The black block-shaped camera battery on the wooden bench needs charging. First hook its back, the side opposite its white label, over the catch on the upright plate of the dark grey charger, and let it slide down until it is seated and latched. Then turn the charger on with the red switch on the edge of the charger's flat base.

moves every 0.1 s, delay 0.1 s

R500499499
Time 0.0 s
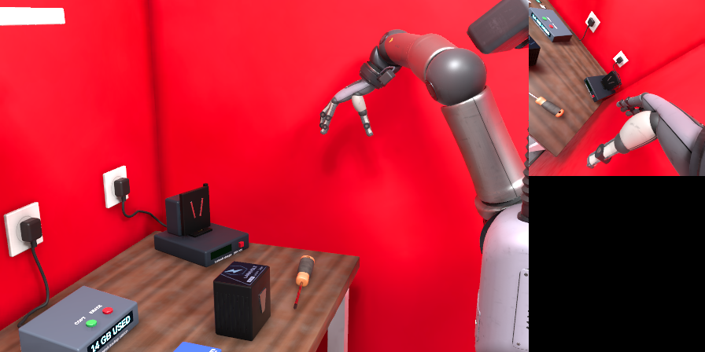C515 R544558556500600500407500536081t513490603i518589604m503590605r489590602e574523478

Rt500499500i500502500
Rt500493497i500508496m500505498r500502499
Rt500486492i500515491m500512493r500508496
Rt499483489i500519487m500517489r500515490
Rt500486488i500516487m500516488r500516489
Rt500492492i500508492r500510492
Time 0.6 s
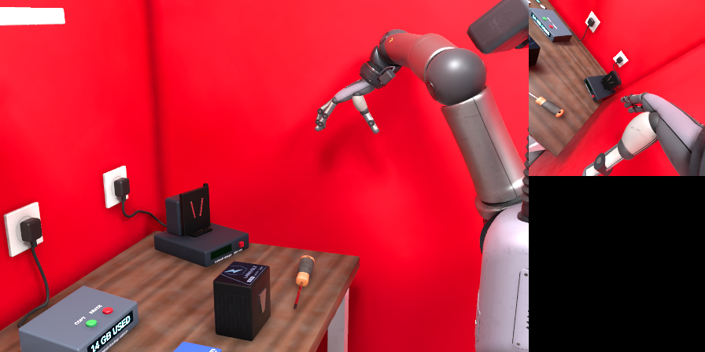C515 R544558556500600500407500536081t512474595i518604596m503604597r489601596e574523478

Rr500508494
hold
Ri500501499r500503498
R499500498
R495502497500499501500
R488506496499496502500
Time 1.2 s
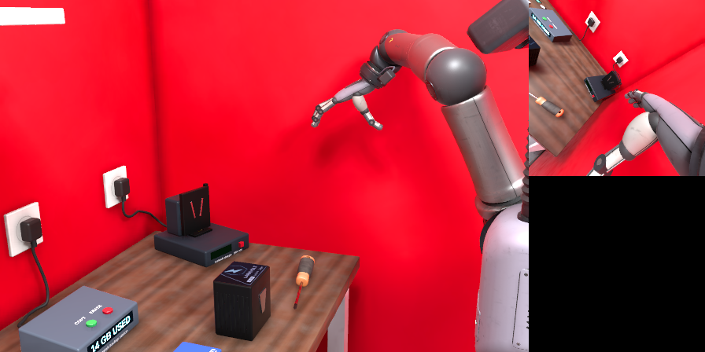C515 R544558556500600500407500536081t512469589i518610590m503611591r489611588e574523478

R479512493498494503500
R470518490497491505500e498501505
R462523486496489506500e497501506
R455526480495487508500e497502507
R448530473494486510500e495503508
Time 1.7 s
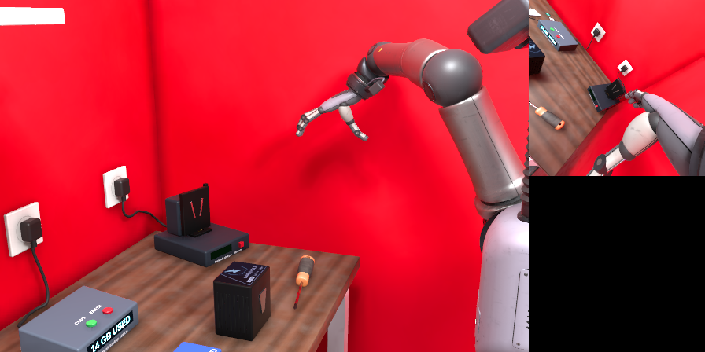C515 R533564553495600496404496526081t512469589i518610589m503611591r489611588e573523479

R443533465492485512500e495503509
R440535457490485513500e494503510
R439535448488485514500e494504510
R440534438487486515500e494505510
R442531429486487515500e494505510
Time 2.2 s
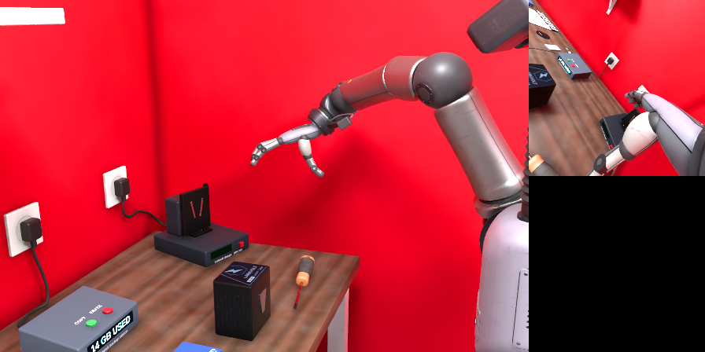C515 R508579538480596481402480506081t512469589i518610589m503611591r489611588e571525483

R445527423485490515500e495504511
R449523422486493513500e496504512
R453518426489499511500e498503514
R458513436494506507500e502501515
R465507451499512502500e505499515
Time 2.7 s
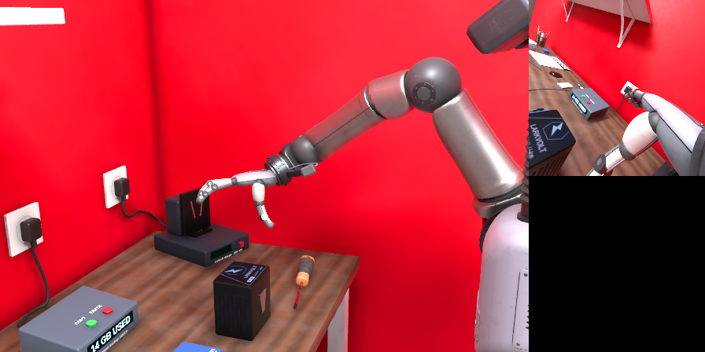C515 R482591506464584459408460498081t512469589i518610589m503611591r489611588e569527488

R474502466504515498500e508498514
R483498479508516494500e509498513
R491496487510516492500e510497512
R498493491510515490500e511497512
R504491493510514488500
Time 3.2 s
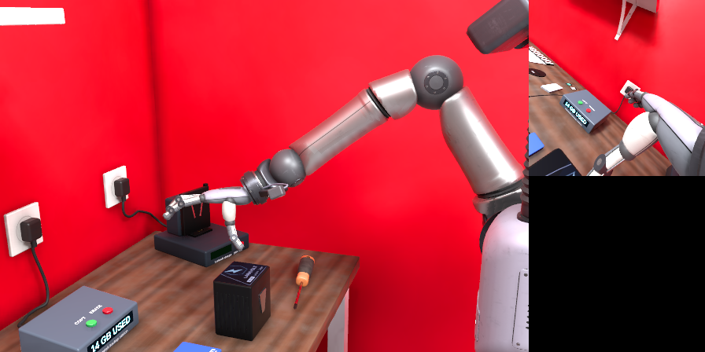C515 R470592492460587472409463516081t512469589i518610589m503611591r489611588e572526494

R510490493509513487500
R514489493509511487500
R518488492508509487500e510498508
R520487492507508487500e509499509
R522487493506506487500e508499509
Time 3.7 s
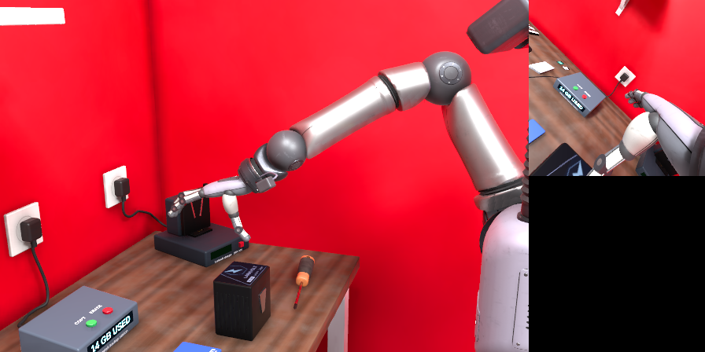C515 R474588489474596491407478529081t512469589i518610589m503611591r489611588e577525498

R522487494505505488500e507499508
R521488494505504490500e506499507
R518489494504503491500e505500505
R515491495503502493500e504500504
R512493496502501494500e503500503
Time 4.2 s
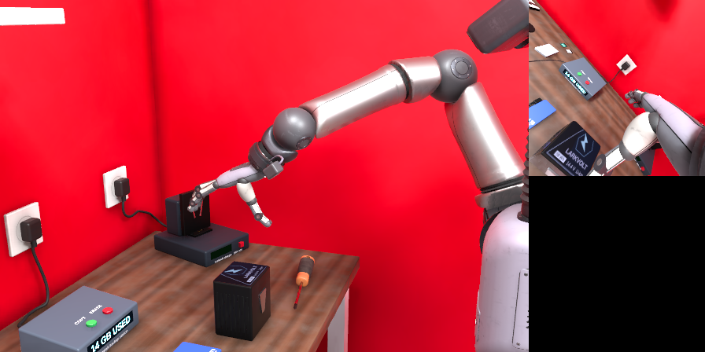C515 R484583487490600500407491535081t512469589i518610589m503611591r489611588e580524501

R508496498e502500502
Re500500501
R501499499
hold
hold
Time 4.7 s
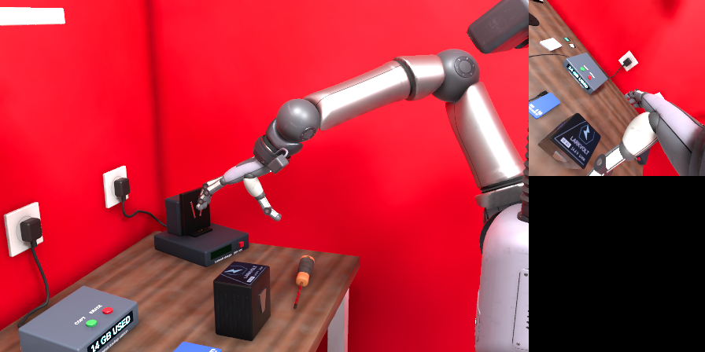C515 R487581486496600501407496536081t512469589i518610589m503611591r489611588e581524502

hold
hold
hold
R500499498
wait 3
R501505499t500501502i500498502m500498502r500498502
R501512499t500504504i500497502m500498501r500494505
R501524499t501519512i499488507m500493503
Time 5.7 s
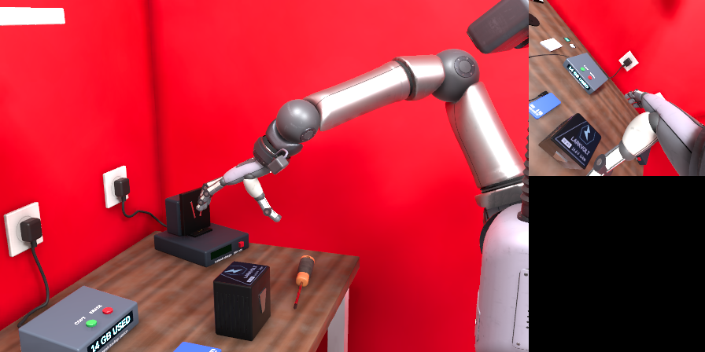C515 R487582486496600501407496536081t512470590i518609590m503610592r489610589e581524502

R500533499t500505504i500493505m500493505r500493505
R500539499t500506505i500490508m500489509r500494504e489503494
R500539499t500502502i500493506m500491508r500494504e488504493
R500531499t500504502i500497502m500496503r500494504e489503494
R501521499t500508504i500496502m500497501r500494504
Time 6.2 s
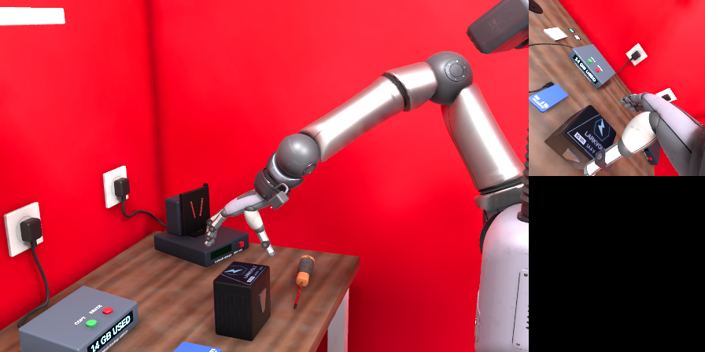C515 R487597486496600501407496536081t513481599i517597600m503598601r489600596e578525500

R501510500t501516505i500486505m500492502
R501504499t500495497i500498502m500498502r500498501
Rt500498499i500502499m500501500
Rt500494498m500502500
Rt501499500i500502499
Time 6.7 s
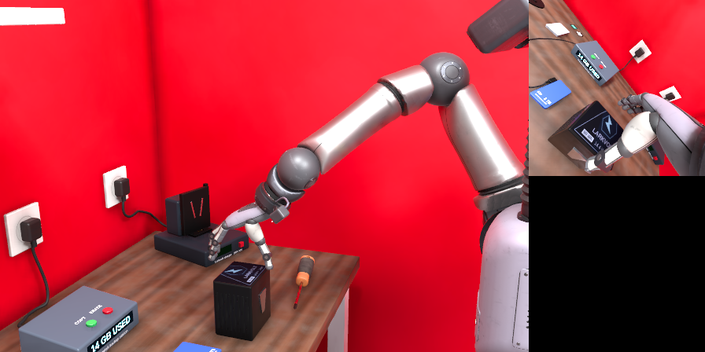C515 R487601486496600501407496536081t513485601i517593602m503595602r489595599e576525498

Rt500498499r500499500
R500502499t499500500
R500507499t499502501i500497501m500498501r500498501
R501513499t500512504i500494502m500496501
R501517499t500503502i500497502m500497502r500498501
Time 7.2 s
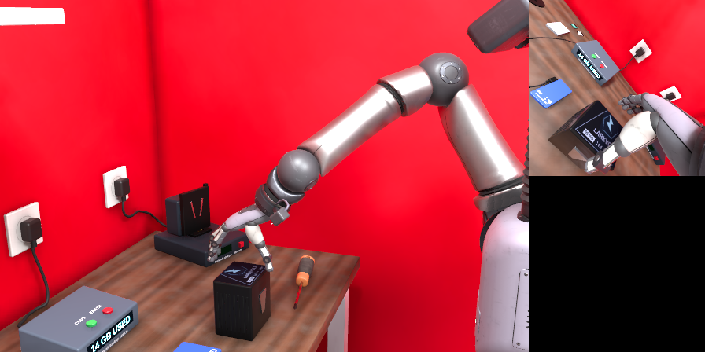C515 R487603486496600501407496536081t512485601i517593602m503594603r490594600e575525498

R501519499t500509502i500497501m500497500r500497502
R501518499t501527502i500486503m500491501r500497502
R501514499t500503501i500498501m500499501
R500509499t500492499m500500501r500498500
Rt500488497i500505499r500499500
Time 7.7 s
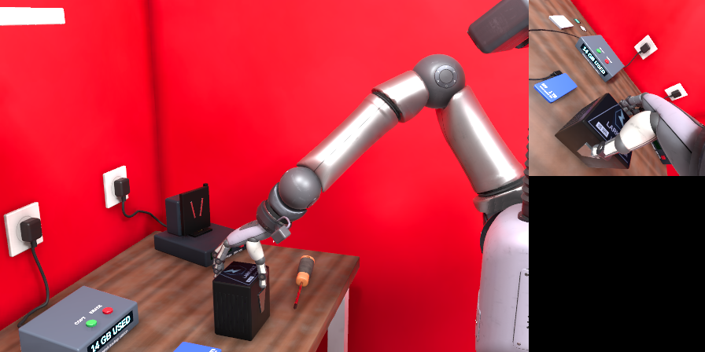C515 R488610485496600501407495536076t513498605i517586605m503588605r490590602e572526495

Rt500493498m500501500
hold
Rt500502501i500498501m500495500r500495500
Ri500497501
Rt500502501i500499500m500495500r500495500
R501500499i500501499m500495500r500495500
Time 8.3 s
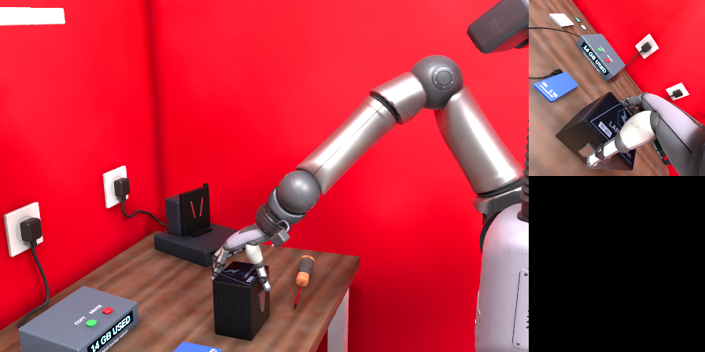C515 R487611485496600501407496536081t513490603i517589604m503585605r490585602e571526494

Ri500503499m500495500r500495500
Rm500499500r500499500
Rt500526503i500488503m500493500r500497501
Rt502553497i499472504m500485500r500495501
Rt505569483i499462500m500477497r500488501
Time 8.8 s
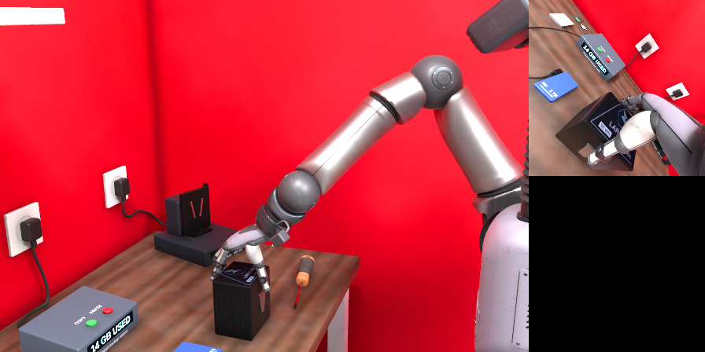C515 R488611485496600501407496536078t513494605i517588604m503582605r490582602e571526494

R499500500i499464500m501475497r501487501
Rt505563478i500461500m501471495r501486500
Ri500462500
Rt502562478m501472495
hold
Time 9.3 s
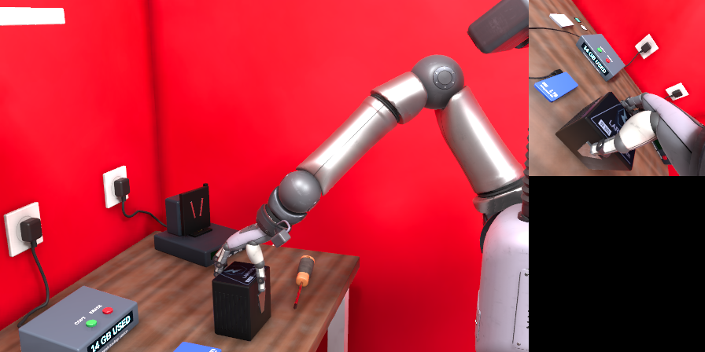C515 R488611485495600501407495536069t515500605i517583605m503580605r489580602e571526493

hold
R500499499
R499496499500501499500t503565478i500464499m501475495r501488500
R499493499501503499500
R499490499501507500500
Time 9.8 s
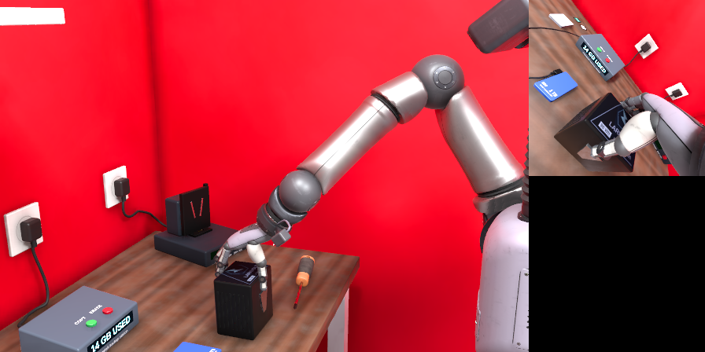C515 R488611485496600501407496536069t513499605i517582606m503579606r489579602e572526494

R500488499501512500500e501498494
R501488499500517500500
R501489499500520500500
R500492499500521500500
R500494499501522500500
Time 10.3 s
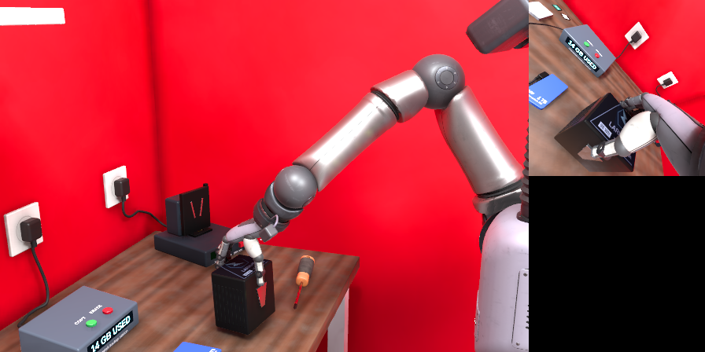C515 R487608486497600502416496554069t513499605i517581606m503579606r490579602e571525490

R500497499501522500500
R501498500501522500500
R500497500500522501500
R501497500500522500500e489507487
R501497499500522500500
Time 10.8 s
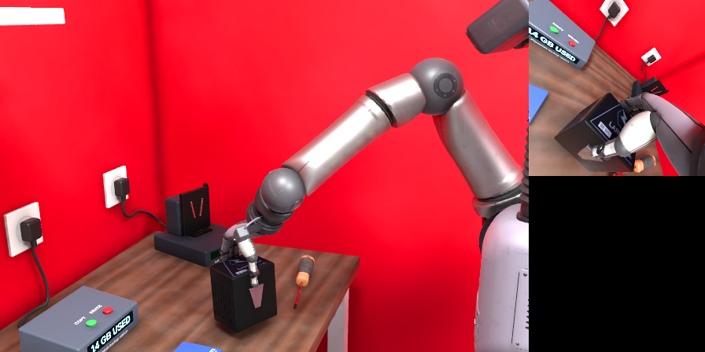C515 R487607486497600503439496579069t513499605i517581606m503579606r490579602e567527481

R501497499500522500500t503565478i500465499
R500497499501522500500
R500498499501522500500e486511495
R500497499500522500500e485512502
R501498500500522500500
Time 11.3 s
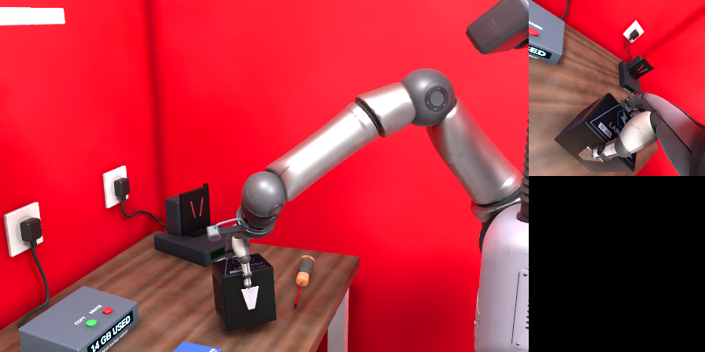C515 R487607486499600504469495595069t511499605i518581606m503579606r490580602e562530476

R501497501500522500500
R501499500501522500500t505565478i499467499e485514499
R501500499500522500500e484516504
R501503500500519500500
R501505501500516500500e486515505
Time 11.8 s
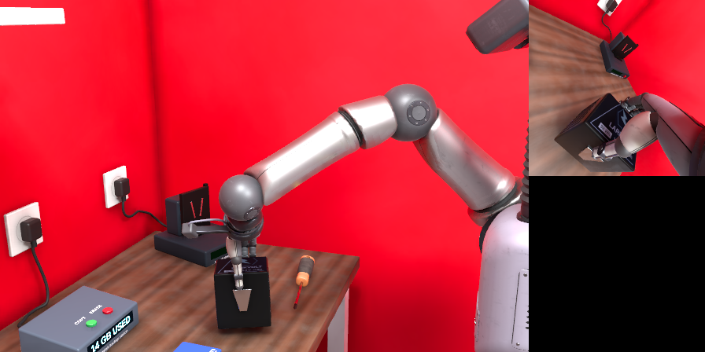C515 R487607486500600504503496600068t511499604i518581606m503579606r490580602e555537477

R501506500500511500500e489512506
R501505499500506500500e492509508
R501503499t506565479i499467500
R501501499500501500500
R501500499
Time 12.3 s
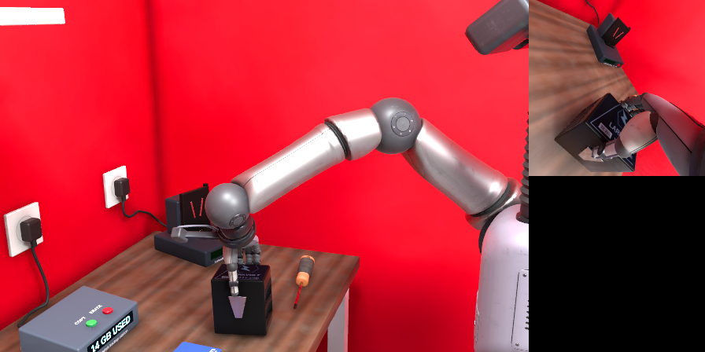C515 R487611486501600504519496598069t511499604i518581606m503579606r490580602e551542479

hold
hold
R501502500t504552489i499474501m500481497r500491500
Rt501519501i500491502m500494500r500497500
Rt500499500i500501500m500501500r500501500
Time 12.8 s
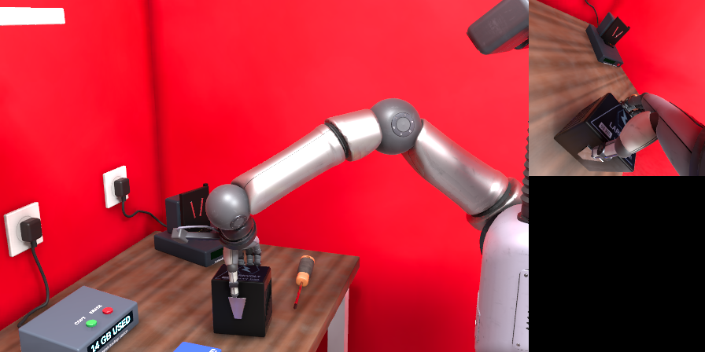C515 R487611486501600504520496598070t512498604i517582606m503579606r490580602e551542479

Rt499498500i501501500m500502500r500502500
Rt499498500i501501500m500503500r500504500
Rt500499500i500502499m500505500r500505500
Rt501495499i500508496m500509499r500509499
Ri500508495m500508499
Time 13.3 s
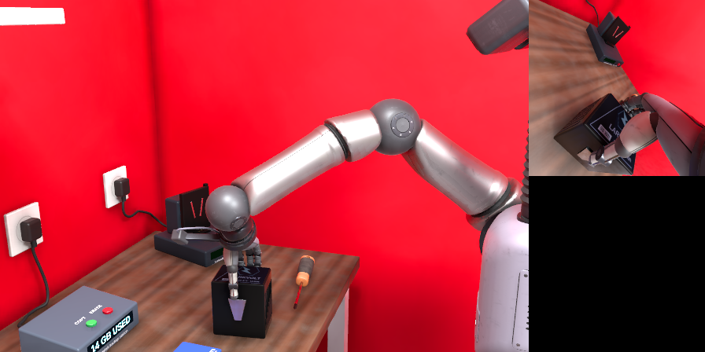C515 R487611486501600504520496598081t511491603i518587605m503584606r489585602e551542479

Rt501497499i500510494
R500499500t501499500i500503498
Rt501499499i500499501m500502499r500502499
R500496500t501499500i500496503
R501491500t501498498i500499500m500504498r500504498
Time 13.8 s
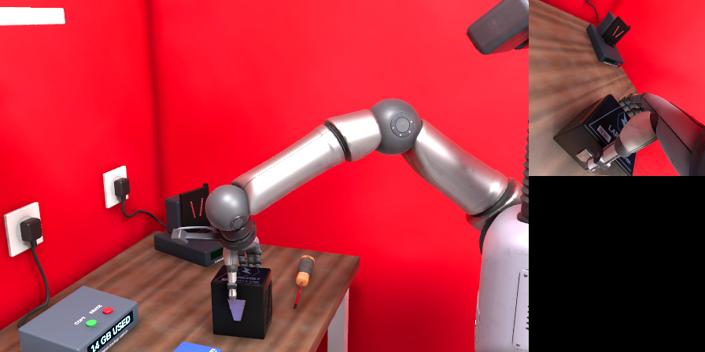C515 R487611486501600504520496598081t513486602i518594602m503591604r489591601e551542479

R501484500500499501500t500498499i500501499
R501479499500498502500t500498498i500503498m500504498r500504498
R501479499501494503500
R502482499501490505500t500498499i500503499m500502499r500502499
R502486500501486508500
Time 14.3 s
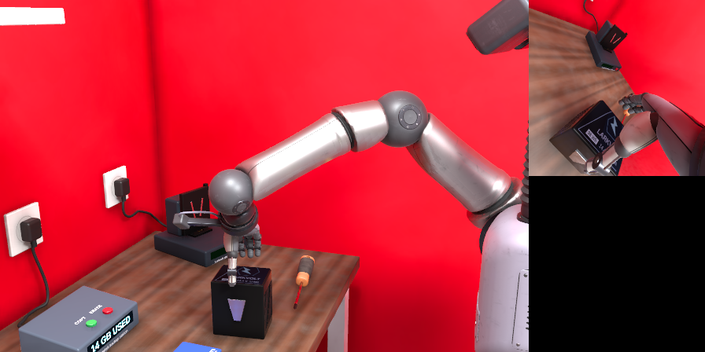C515 R487604486498600505515496599081t513484600i518595601m503596602r489596599e553539479

R502489500500483510500t500498499i500502499m500501499r500502499e523478511
R502491500499481511500r500501499
R502493500499481511500i500501499m500502499r500502499
R503494500498481511500
R503494500498481510500t500499499i500501499
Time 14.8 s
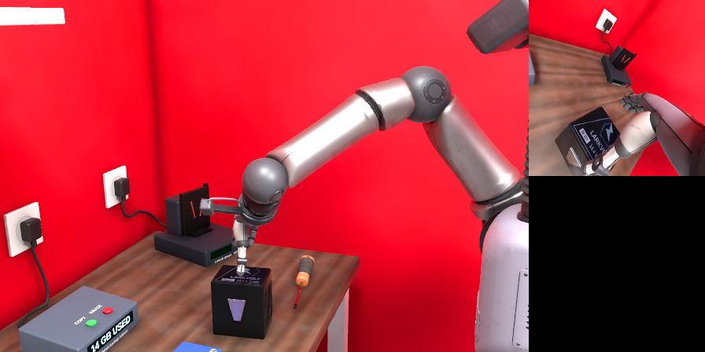C515 R487600487482598502489496599081t513482599i518597600m503598601r489598597e563530483

R503495500497481510500m500501499
R502497501497481510500t499498499i500502499r500501499e522490519
R502500501496480510500i500501499
R501501501495480510500t500498499i500501499m500501499r500502499
R501501501494480510500
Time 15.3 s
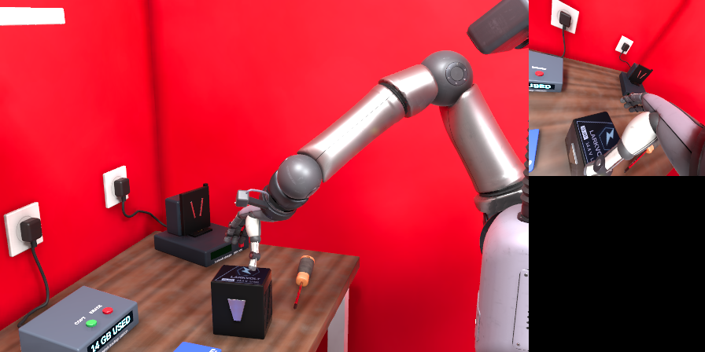C515 R487599487468594490460496592081t512480598i518599598m503599600r489600596e574524490

R502501501494481509500i500502499m500502499r500501499
R502501500494481509500t500499499r500501499
R501502500493481508500t500498499m500502499
R501502501493481508500e510506530
R501502501492481507500i500501499r500501499
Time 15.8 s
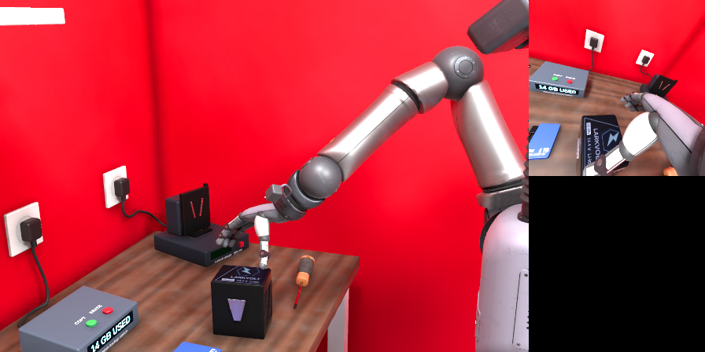C515 R488599487461587471435497576081t513478597i518601597m503602598r489601595e581523498

R501502501492481507500t500499499
R500502501491480506500t500499499i500502499m500501499r500502499
R499502502491480506500
R499501502490481506500t500498499i500502499m500502499r500502499
R500501501490481505500
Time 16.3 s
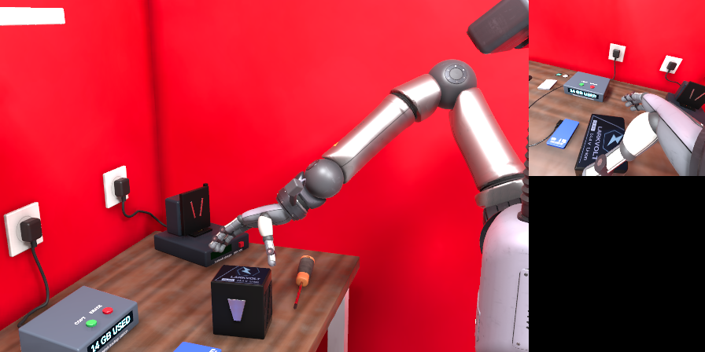C515 R488600487465578448416497554081t513476596i518603596m503603597r489603594e585530515

R500502501490481505500t500498499i500501499m500501499r500501499
R499502501491482504500
R499501500491483503500e493511509
R499501500493486502500
R500501499495490501500
